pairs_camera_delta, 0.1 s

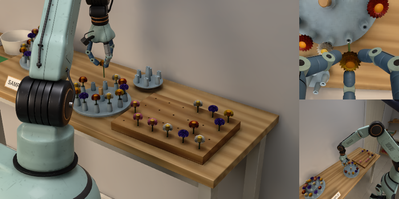R -165 -136 1784, 3 86 52, -46 -45 77, 28, tips 0 -20 146, 20 11 146, -19 11 146. Base. Camera 1713, -1 -88 -48

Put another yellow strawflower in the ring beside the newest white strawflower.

position x=+0 y=+5 z=+2 rotation rx=+2.7 ry=+0.5 rz=-0.9 grip=-15 thumb thumb_x=+0 thumb_y=+5 thumb_z=-2 index index_x=-5 index_y=-4 index_z=-2 middle middle_x=+6 middle_y=-3 middle_z=-2 | base forward=+0 left=+0 turn_left=+0.0
